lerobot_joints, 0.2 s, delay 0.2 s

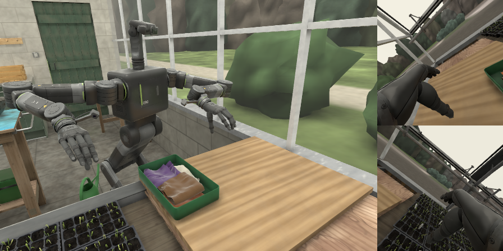R joints 78 119 -82 125 32 -21 66, 383 -533 1058, 56 -12 -82, 80 -19 57, 96, tips 15 -12 123, 21 106 124, 4 106 125, -13 107 121, -27 102 103. L joints 79 33 -83 125 19 -85 80, 486 33 991, 41 -7 -91, -89 17 -41, 96, tips 15 12 123, 21 -105 124, 4 -106 126, -13 -107 122, -27 -102 103. Torso joints 284. Base. Camera 963 -796 1379, -58 73 -36, 79 61 -4
{"right_j1.pos": 77.7, "right_j2.pos": 118.9, "right_j3.pos": -82.1, "right_j4.pos": 125.5, "right_j5.pos": 31.5, "right_j6.pos": -21.1, "right_j7.pos": 66.4, "right_grip.pos": 100, "right_thumb_x.pos": 14.7, "right_thumb_y.pos": -12.5, "right_thumb_z.pos": 122.7, "right_index_x.pos": 21.0, "right_index_y.pos": 105.7, "right_index_z.pos": 124.2, "right_middle_x.pos": 3.5, "right_middle_y.pos": 105.8, "right_middle_z.pos": 125.0, "right_ring_x.pos": -12.6, "right_ring_y.pos": 107.2, "right_ring_z.pos": 121.3, "right_little_x.pos": -27.4, "right_little_y.pos": 102.4, "right_little_z.pos": 103.3, "left_j1.pos": 78.6, "left_j2.pos": 32.6, "left_j3.pos": -83.0, "left_j4.pos": 125.0, "left_j5.pos": 19.4, "left_j6.pos": -84.7, "left_j7.pos": 80.0, "left_grip.pos": 100, "left_thumb_x.pos": 15.0, "left_thumb_y.pos": 12.1, "left_thumb_z.pos": 123.0, "left_index_x.pos": 21.3, "left_index_y.pos": -105.1, "left_index_z.pos": 124.4, "left_middle_x.pos": 3.9, "left_middle_y.pos": -106.2, "left_middle_z.pos": 125.7, "left_ring_x.pos": -12.9, "left_ring_y.pos": -107.3, "left_ring_z.pos": 122.0, "left_little_x.pos": -27.1, "left_little_y.pos": -102.0, "left_little_z.pos": 103.5, "t1.pos": 284.3, "forward.pos": 0.0, "left.pos": 0.0, "turn_left.pos": 0.0}

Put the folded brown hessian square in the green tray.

{"right_j1.pos": 77.8, "right_j2.pos": 118.8, "right_j3.pos": -82.2, "right_j4.pos": 125.4, "right_j5.pos": 31.5, "right_j6.pos": -21.0, "right_j7.pos": 66.4, "right_grip.pos": 100, "right_thumb_x.pos": 14.8, "right_thumb_y.pos": -12.6, "right_thumb_z.pos": 122.6, "right_index_x.pos": 21.0, "right_index_y.pos": 105.7, "right_index_z.pos": 124.4, "right_middle_x.pos": 3.6, "right_middle_y.pos": 106.0, "right_middle_z.pos": 125.0, "right_ring_x.pos": -12.5, "right_ring_y.pos": 107.2, "right_ring_z.pos": 121.4, "right_little_x.pos": -27.6, "right_little_y.pos": 104.2, "right_little_z.pos": 102.2, "left_j1.pos": 78.5, "left_j2.pos": 41.5, "left_j3.pos": -83.2, "left_j4.pos": 134.0, "left_j5.pos": 17.1, "left_j6.pos": -86.1, "left_j7.pos": 81.9, "left_grip.pos": 100, "left_thumb_x.pos": 15.0, "left_thumb_y.pos": 11.8, "left_thumb_z.pos": 122.8, "left_index_x.pos": 21.3, "left_index_y.pos": -106.3, "left_index_z.pos": 124.3, "left_middle_x.pos": 4.0, "left_middle_y.pos": -106.4, "left_middle_z.pos": 125.6, "left_ring_x.pos": -12.8, "left_ring_y.pos": -107.3, "left_ring_z.pos": 122.0, "left_little_x.pos": -27.7, "left_little_y.pos": -104.8, "left_little_z.pos": 101.7, "t1.pos": 284.5, "forward.pos": 0.1, "left.pos": 0.0, "turn_left.pos": 0.0}
